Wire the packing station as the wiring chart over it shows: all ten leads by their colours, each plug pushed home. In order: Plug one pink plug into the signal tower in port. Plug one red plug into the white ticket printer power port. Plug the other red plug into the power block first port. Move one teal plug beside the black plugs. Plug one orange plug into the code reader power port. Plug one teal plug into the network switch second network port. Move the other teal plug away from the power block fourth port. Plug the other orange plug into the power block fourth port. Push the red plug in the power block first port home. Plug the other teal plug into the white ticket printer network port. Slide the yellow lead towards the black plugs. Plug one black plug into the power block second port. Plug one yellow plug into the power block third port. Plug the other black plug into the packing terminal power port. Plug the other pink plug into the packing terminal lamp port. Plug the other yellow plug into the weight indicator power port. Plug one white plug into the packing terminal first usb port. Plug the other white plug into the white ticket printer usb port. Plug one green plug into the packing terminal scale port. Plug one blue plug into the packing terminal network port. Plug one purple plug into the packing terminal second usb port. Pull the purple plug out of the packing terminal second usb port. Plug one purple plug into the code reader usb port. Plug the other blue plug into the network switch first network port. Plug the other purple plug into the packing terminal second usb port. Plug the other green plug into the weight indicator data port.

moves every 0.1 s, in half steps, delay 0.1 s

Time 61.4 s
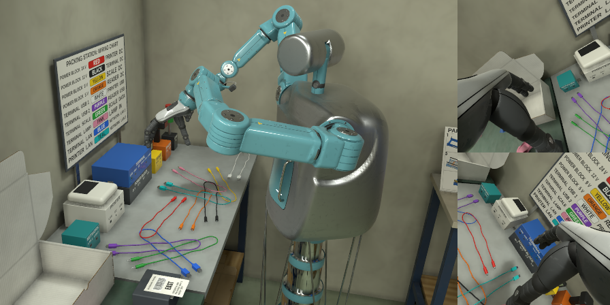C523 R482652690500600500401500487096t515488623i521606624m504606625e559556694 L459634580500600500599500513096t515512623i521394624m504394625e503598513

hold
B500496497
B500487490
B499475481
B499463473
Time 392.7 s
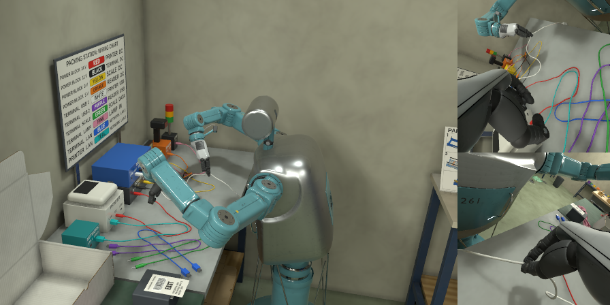C523 R486710685518598502512499401000t518540625i520553626m506545563e511674768 L445693595474596506478500402012t518472606i518434607m507457574e499679533

R438488461
R445498455
R457512446
R468524438e467504446
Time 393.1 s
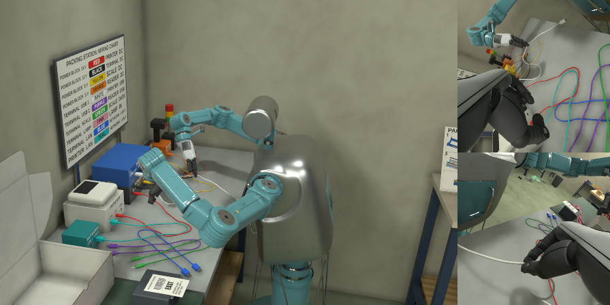C523 R473709675518598502512499401000t518540625i520553626m506545563e500673753 L445693595474596506478500402012t518472606i518434607m507457574e499679533

R473530434e469506443
R475532434e473508444
R476532431
R480532431
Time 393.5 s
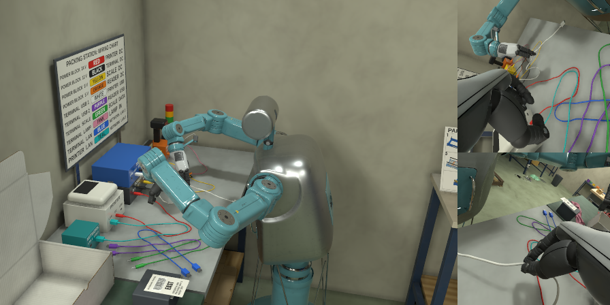C523 R467715661518598502512500401000t518540625i520553626m506545563e494675740 L445693596474596506478500402012t518472606i518434607m507457574e499679533

R489532431
R497530431
R507528429e488506445
R512528428
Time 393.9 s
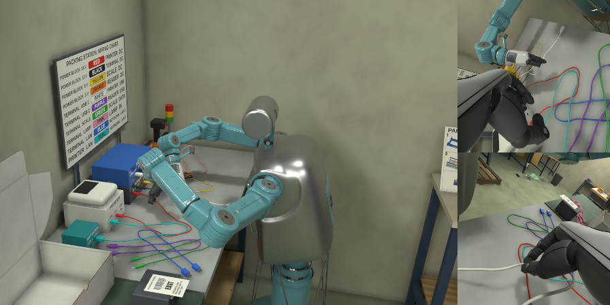C523 R466721648518598502512500401000t518540625i520553626m506545563e491678731 L445693596474596506478500402012t518472606i518434607m507457574e499679533

R514526427
R514528427
R514528427
R516528427e501508438
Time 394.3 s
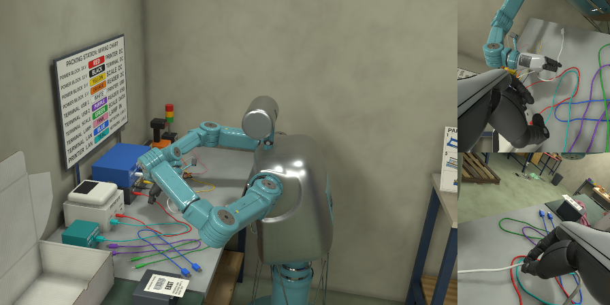C523 R469727632518598502512500401000t518541625i520553626m506545563e489680719 L445693596474596506478500402012t518472606i518434607m507457574e499679533

R515526429
R512522436
R509518451
R507512468
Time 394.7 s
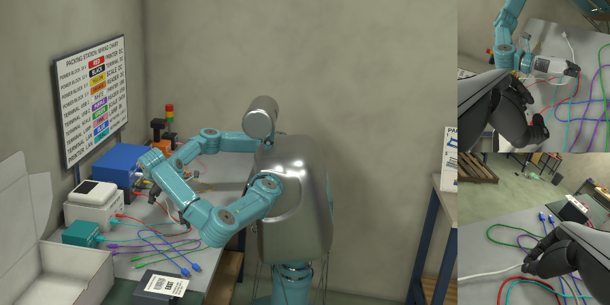C523 R472732618518598502512500401000t518541625i520553626m506545563e489683705 L445693595474596506478500402012t518472606i518434607m507457574e499679533

R503506485
R501502496
hold
hold
Rt499516494i499484494
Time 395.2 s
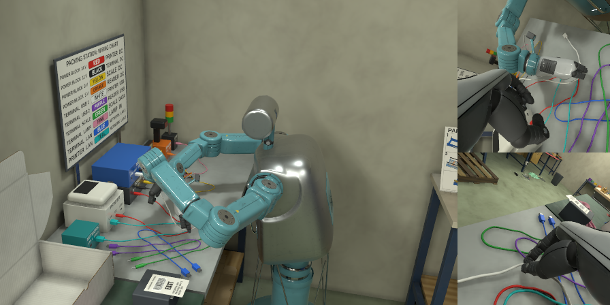C523 R472733615518598502512500401000t518541625i520553626m506545563e490684701 L445693596474596506478500402012t518472606i518434607m507457574e499679533

Rt499509496i498490496m500500502
Rt498496499i497503499m500499507
Rt499488499i497514500m500500508
Rt500486499i497516499m500500506
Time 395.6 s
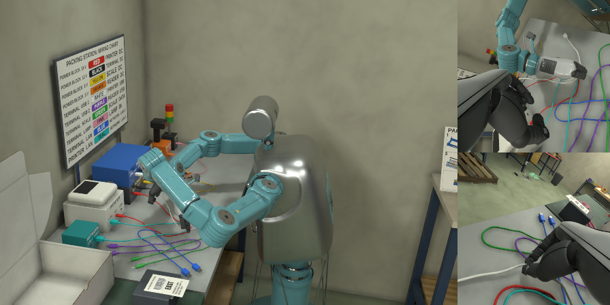C523 R472733615518598502512499401000t515538624i517554626m506544567e490684701 L445693595474596506478500402012t518472606i518434607m507457574e499679533

Rm500500505
Rt500495500i499505500
Rt500499500
Ri500499500
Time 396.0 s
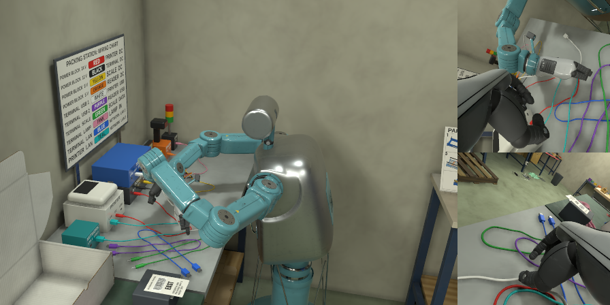C523 R472733615518598502512499401015t515526624i515568625m506544574e490684701 L445693595474596506478500402012t518472606i518434607m507457574e499679533

Ri500499500
R500498500
R500490500
R500478500
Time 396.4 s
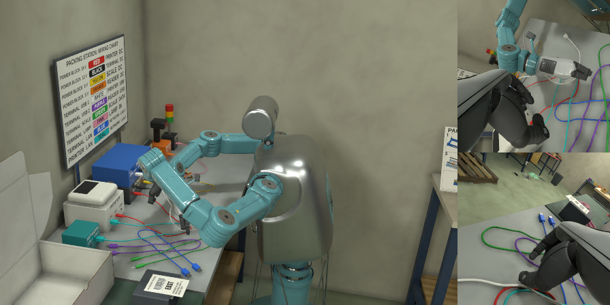C523 R472733615518598502512499401015t515526624i515568625m506544574e490684701 L445693595474596506478500402012t518472606i518434607m507457574e499679533

R500458500
R500442500
R502446510500502502500e503460514
R503454522499502506500
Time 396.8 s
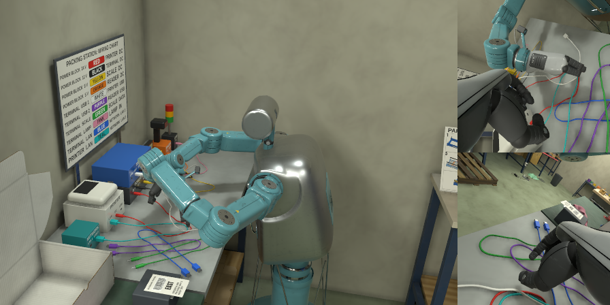C523 R472722615517599502511500401015t515526624i515568625m506544574e490678702 L445693595474596506478500402012t518472606i518434607m507457574e499679533

R502444538498504511500
R506428554499506513500
R509424570499508515500
R510434582500506516500e519444592
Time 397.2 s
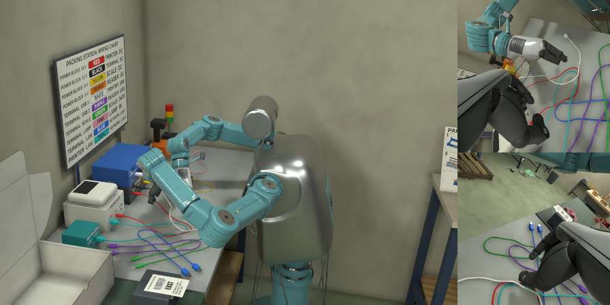C523 R473711624509600500508500400015t515526624i515568625m506544574e491670711 L445693595474596506478500402012t518472606i518434607m507457574e499679533

R509454594500506516500e525456603
R509472605500508516500e531470610
R511482612500508516500e540478614
R511486614501506514500e548488612
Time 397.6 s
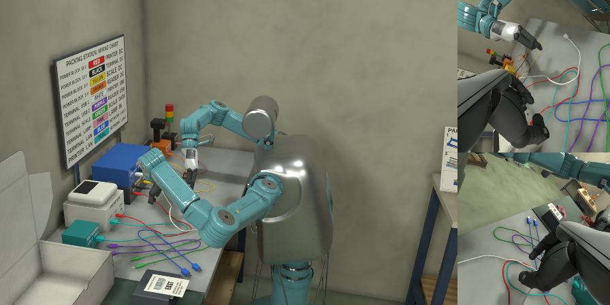C523 R475701648494600499501499400015t515526624i515568625m506544574e498660739 L445693595474596506478500402012t518472606i518434607m507457574e499679533

R511486614501506514500e554492603
R511488612502506516500
R509488613502506516500
R509488615502508516500
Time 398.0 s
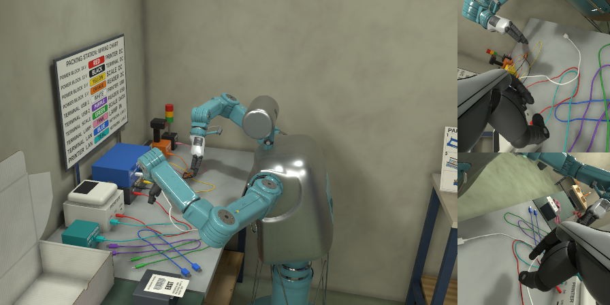C523 R477699669483599499498499400015t515526624i515568625m506544574e507659756 L445693595474596506478500402012t518472606i518434607m507457574e499679533

R509488615503508516500e580516585
R511486614503508516500e587518577
R511486612503506516500e587524567
R509488613503506516500e587534560
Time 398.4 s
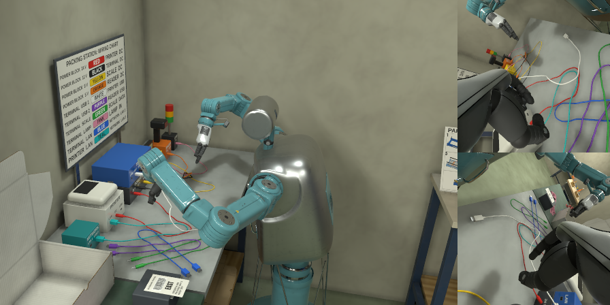C523 R478696693471596502492499400015t515526624i515568625m506544574e524663775 L445693595474596506478500402012t518472606i518434607m507457574e499679533

R509488615503508516500e589538552
R509490615503508516500e592538543
R509488613503506516500e591532533
R511488612503506516500
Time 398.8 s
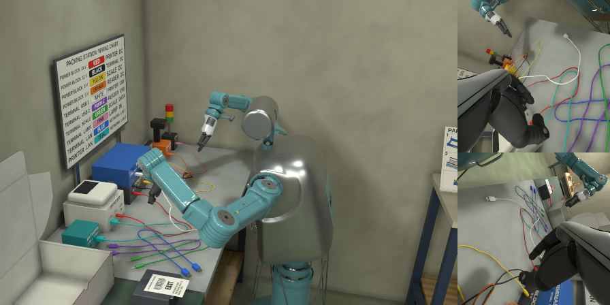C523 R480693717460591505487500401015t515526624i515568625m506544574e544671786 L445693596474596506478500402012t518472606i518434607m507457574e499679533

R511488612503508516500
R509488613503508516500
R509488607503508516500
R510490598503508514500
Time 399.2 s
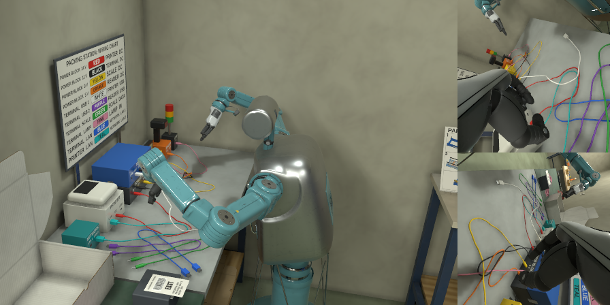C523 R482690741449586509482499402015t515526624i515568625m506544574e562679791 L445693596474596506478500402012t518472606i518434607m507457574e499679533

R507492576504506509500
R503494551504504507500
R501498524
R500500508
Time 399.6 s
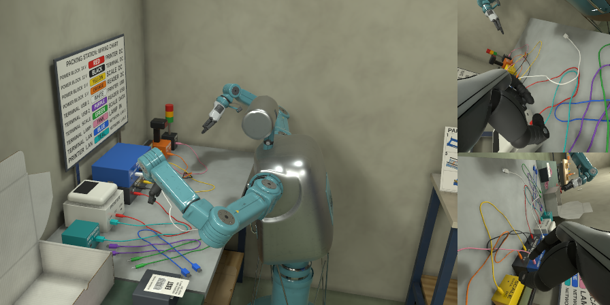C523 R483689756444582512478500402015t515526624i515568625m506544574e571683791 L445693595474596506478500402012t518472606i518434607m507457574e499679533

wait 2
Li500500501
Lt500503504i499496506
Lt500513514i497484515
Lt499527518i497470516
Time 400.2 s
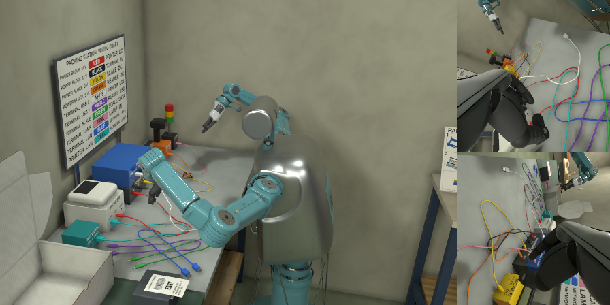C523 R483689756444582513478500402015t515526624i515568625m506544574e571683791 L445693595474596506478500402013t518473607i517433610m507457574e499679533

Lt499533512i499467508
Lt499526504i501479501
Lt498513499i501491498
Lt498506499
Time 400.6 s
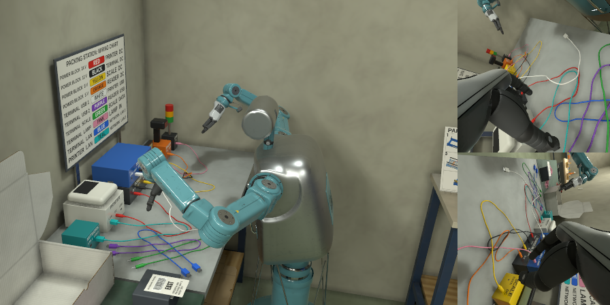C523 R483689756444582513478500402015t515526624i515568625m506544574e571683791 L445693595474596506478500402065t517506624i515397624m507457574e499679533

hold
Lt499499500i500501500
L503502505500504500500t500490501i500506500
L510506510500508502500t500484501i500510500
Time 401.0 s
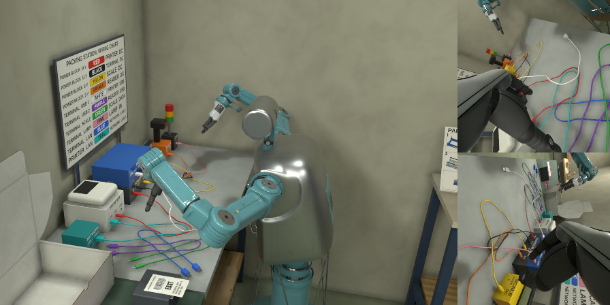C523 R483689756444582513478500402015t515526624i515568625m506544574e571683791 L445693595474596506478500402068t515511623i515399625m507457574e499679533

L519510520501516506500t500486501i500509500
L529514528502524508500t500488500i500510500
L537518537502532510500t500488500i500511500
L540522540504536509500t500487500i500510500
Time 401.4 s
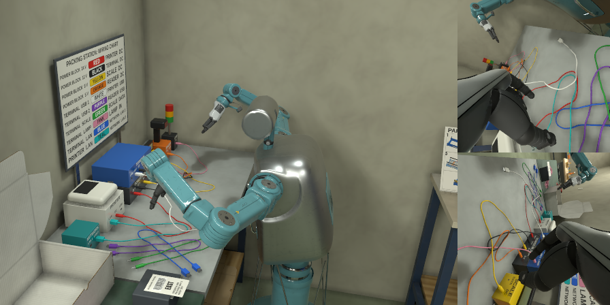C523 R483689756444582513478500402015t515526624i515568625m506544574e571683791 L449695600471595510468500405046t515495625i515411626m507457574e500680533

L542522542506536509500t500489500i500510500
L542522542508536508500t500491500i500512500
L542522542508536508500t500496500i500507500
L540524542508536508500t501491498i501511498m500500499
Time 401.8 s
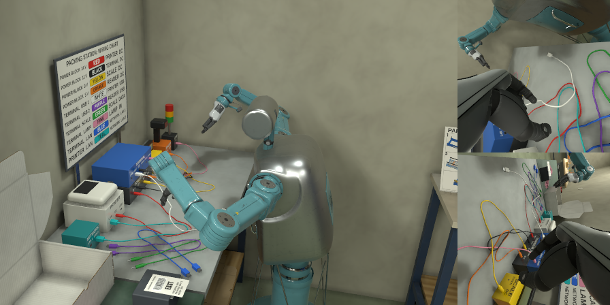C523 R483689756444582513478500402015t515526624i515568625m506544574e571683791 L458700609469593521444500417025t515481625i515425626m507457574e500681533

L540522542508536508500t500500499i500503500m500500501
L540522542508536508500t500499500i500503500m500500501
L540522542510536506500t501486497i502515496m500500499
L540522542510536506500t500500501i499500500m499500500
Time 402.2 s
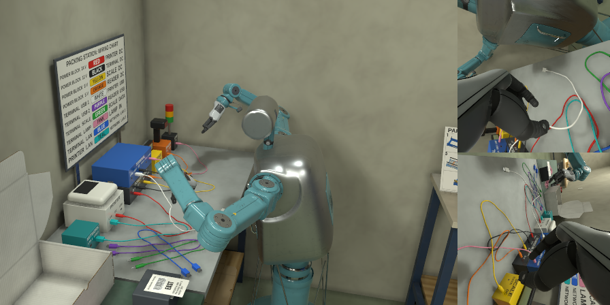C523 R483689756444582513478500402015t515526624i515568625m506544574e571683791 L466704618470589534424500435018t515477624i516432625m507457574e498683534

L540524540510536506500t500496499i500504499e482498512
L540522540511536504500t499506502i498491502m500500501e479500515
L538522541511536504500
L538524543511538504500
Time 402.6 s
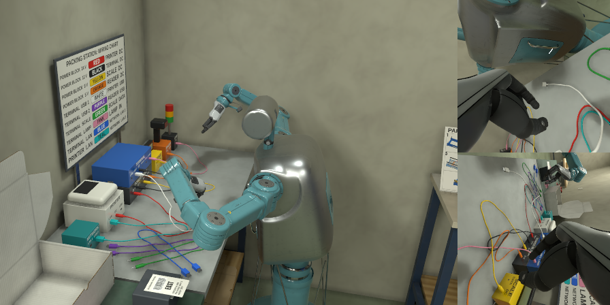C523 R483689756444582513478500402015t515526624i515568625m506544574e571683791 L476710629479584549408501460012t515473624i515435625m506457574e492684538

L538524543511536504500t500501500i500498500
L538522543511536502500
L536522543513536501500
L536522543513536501500
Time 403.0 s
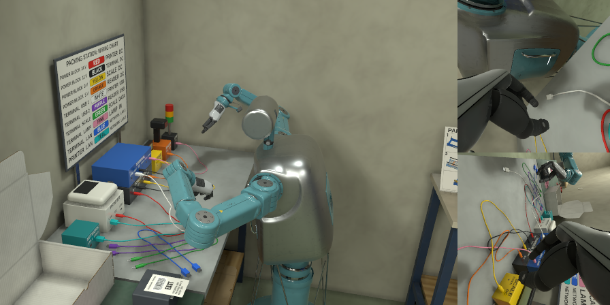C523 R483689756444582513478500402015t515526624i515568625m506544574e571683791 L484714637490580559402500483016t515475624i515432625m506457574e486686543

L538522543512536499500e461514544
L536522543512536499500
L536524543512536499500
L536524543510536500500
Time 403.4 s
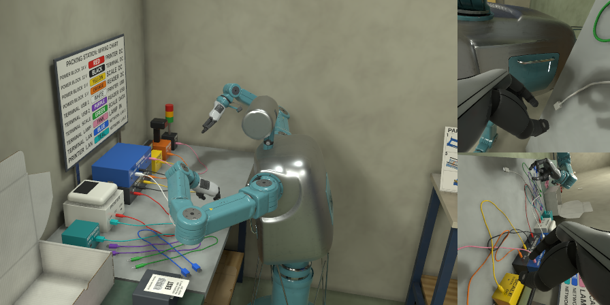C523 R483689756444582513478500402015t515526624i515568625m506544574e571683791 L492718647507575566400501509016t515475624i515432625m506457574e478690552

L534524544510536498500
L532528542511536495500e467526565
L529534537511532495500
L525542529509528496500
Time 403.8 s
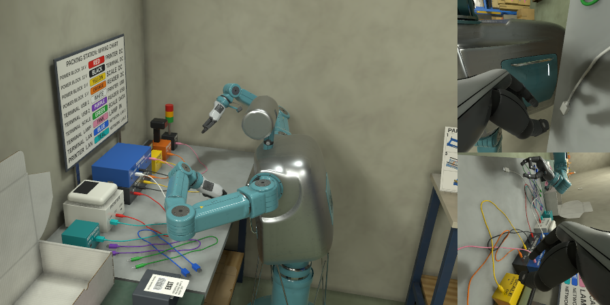C523 R483689756444582513478500402015t515526624i515568625m506544574e571683791 L500724656526569568407501536016t515475624i515432625m506457574e470695566

L517540521506522499500
L509534512504514499500
L503522505502506500500
hold
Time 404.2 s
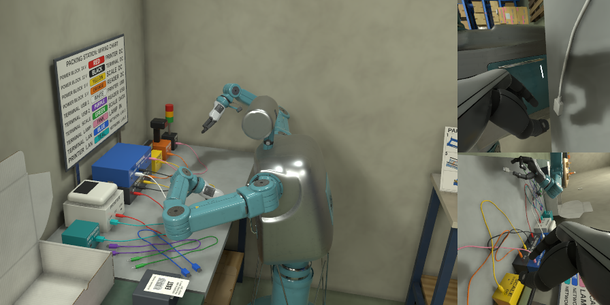C523 R483689756444582513478500402015t515526624i515568625m506544574e571683791 L505731661539565566414500551016t515475624i515432625m506457574e467702574

L500500500500500500500
hold
L500500500
L499510496500494500500
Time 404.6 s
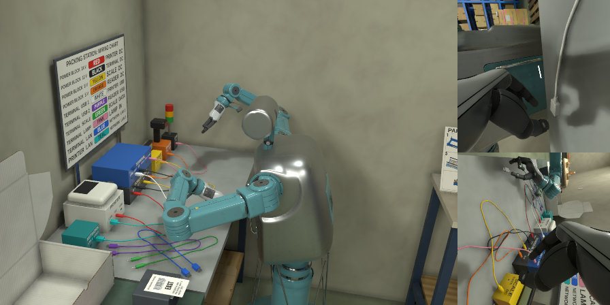C523 R483689756444582513478500402015t515526624i515568625m506544574e571683791 L505733661540564566414500551016t515475624i515432625m506457574e467703575

L498526490500482500500e513506466
L498532490500482500500e514508464
L499528494500490500500e510508481
L500520500
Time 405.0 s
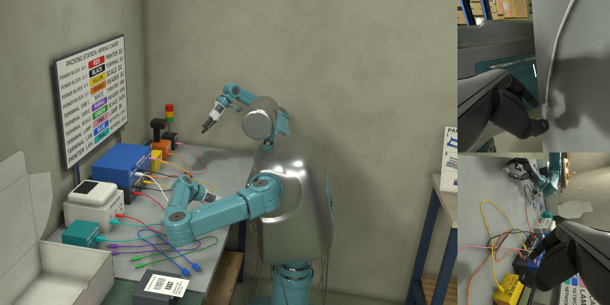C523 R483689756444582513478500402015t515526624i515568625m506544574e571683791 L504737660533564569410500543016t515475624i515432625m506457574e469704570

L500510500
R500500500 L500504500
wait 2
Lt501496500i500502500
Lt501495500i500504500
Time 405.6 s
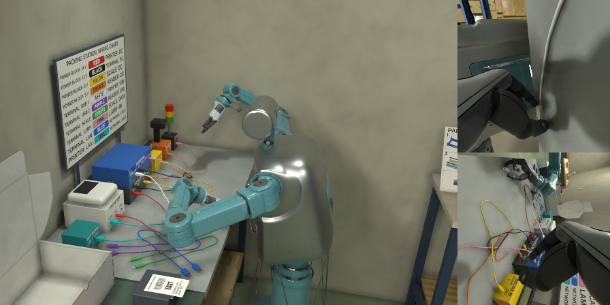C523 R483689756444582513478500402015t515526624i515568625m506544574e571683791 L504739660533564569409500543016t514475624i515432625m506457574e470705569

hold
Lt501495500i500505500
Li500505500
Lt501496500
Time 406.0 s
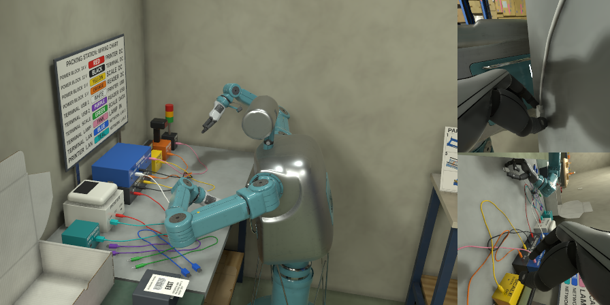C523 R483689756444582513478500402015t515526624i515568625m506544574e571683791 L504739660533564569410500543008t514470624i515436625m506457574e470705569

Lt501495500i501505500
Li501506500
Lt501499499i501502499
Lt501494498i501507498m500500499
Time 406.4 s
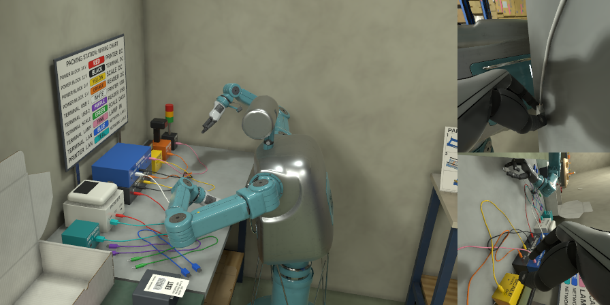C523 R483689756444582513478500402015t515526624i515568625m506544574e571683791 L505739660533564569410500543005t515468625i515439626m506457574e470705569

Lt501489497i502511496m500500497
Lt501487496i502513495
L500500500m500500497
L500494500t501487496i502513496m500500497
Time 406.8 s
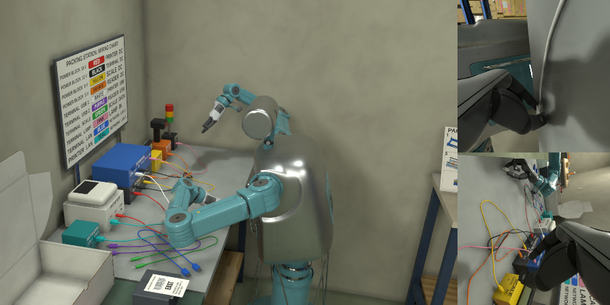C523 R483689756444582513478500402015t515526624i515568625m506544574e571683791 L505739660533564569410500543003t515466624i516440625m507457571e470705569

L500484500t502489497i502511497m500500497
L500468500t501493498i501507498m500500497
L500460500t501494499i501506499m500500497
L500474500m500500497
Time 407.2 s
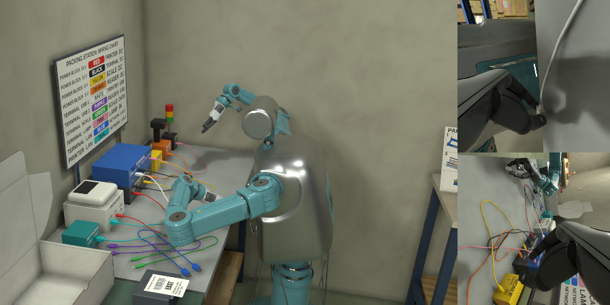C523 R483689756444582513478500402015t515526624i515568625m506544574e571683791 L504734660533564569410500543004t515467624i516439626m507456568e469703569

Li501506498
Lm500499498
hold
hold
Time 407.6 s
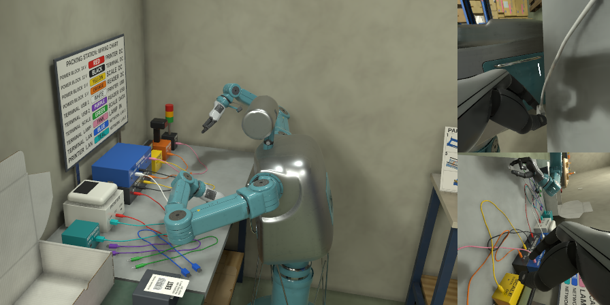C523 R483689756444582513478500402015t515526624i515568625m506544574e571683791 L504733660533564569410500543005t515467625i516439625m507456565e469702569

hold
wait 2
L494488499500494500500
L485474497500486500500
L472456494500478500500e509470467
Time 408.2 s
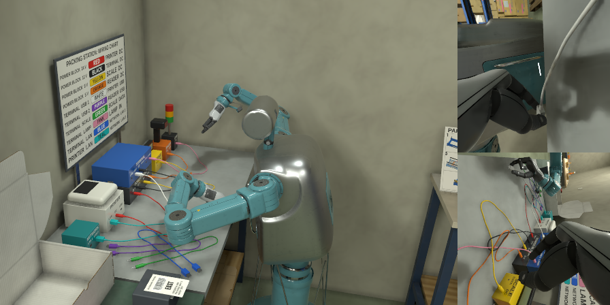C523 R483689756444582513478500402015t515526624i515568625m506544574e571683791 L504732660532564570409500541005t515467625i516439625m507455565e469702569

L463442492500470500500e513462458
L457432491500464500500e518460453
L455426490500462498500
L453426490500460498500
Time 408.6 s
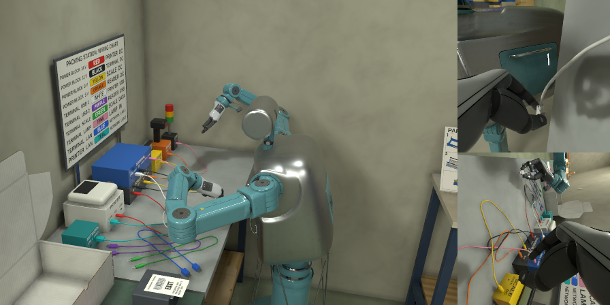C523 R483689756444582513478500402015t515526624i515568625m506544574e571683791 L496720658516564575402500521005t515467625i516439625m507455565e472695561

L451432491500460498500
L444448490500460500500
L434464490500460500500e522476470
L424480488500460498500e521482473
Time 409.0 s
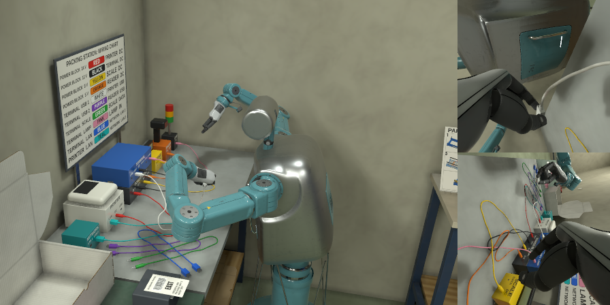C523 R483689756444582513478500402015t515526624i515568625m506544574e571683791 L483706656492565576401501489005t515467625i516439625m507455565e478687552

L419492487500462498500e518490478
L415500486500462500500
L415500486500460500500
L417500486500460500500t501493498
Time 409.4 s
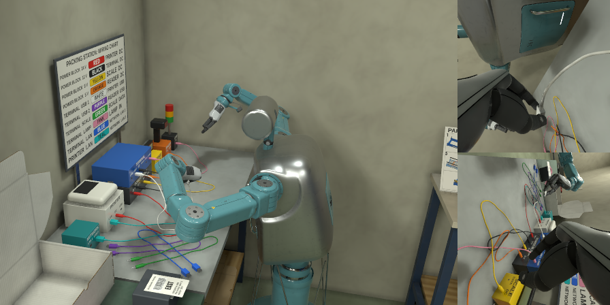C523 R483689756444582513478500402015t515526624i515568625m506544574e571683791 L467704654474565571407502464005t515467625i516439625m507455565e480686549

L415500488500460500500
L415500488500460500500e503488497
L416500490500460500500t501493498i501507498e502484500
L420508489500460500500t501491497i501509497m500500499
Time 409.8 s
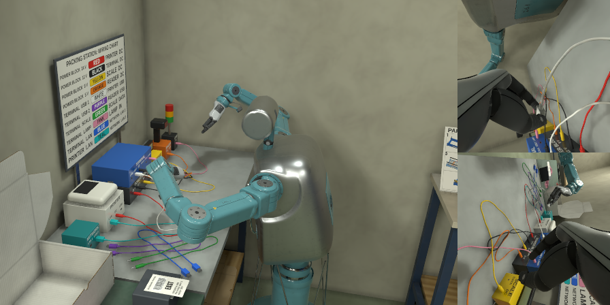C523 R483689756444582513478500402015t515526624i515568625m506544574e571683791 L448704650455566561421503439005t515467625i516439625m507455565e481685547

L426522492500460500500t501490497i501510497
L435542494500460500500t501489497i501511497m500500498
L443558494500460500500t502488496i502513496
L450568495502460500500t501487496
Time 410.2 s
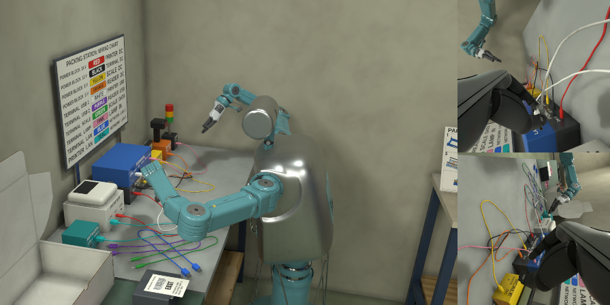C523 R483689756444582513478500402015t515526624i515568625m506544574e571683791 L430710648438566543445503417004t515466624i515439625m507455563e481685548

L452574496502460500500e494502508
L455574500500464500500t501487496e487500515
L457568501500470500500e484508518
L467554501500480500500e485514518
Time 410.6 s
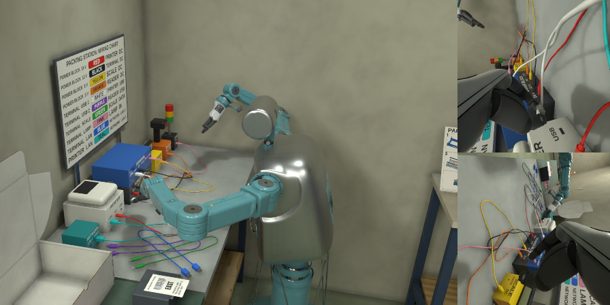C523 R483689756444582513478500402015t515526624i515568625m506544574e571683791 L420723646430566527467504406004t515466624i515439625m507455563e480685550

L478538501500490500500
L490518502t501489497i502511497
L496508501t501493498i501507498
Lt501495498i501506498m500500501
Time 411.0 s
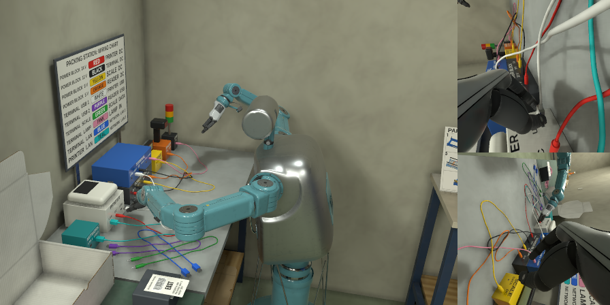C523 R483689756444582513478500402015t515526624i515568625m506544574e571683791 L415731646428566521476504403004t515466624i516439625m507455563e477688552

hold
L500500500m500500502
L496502499
L490506500
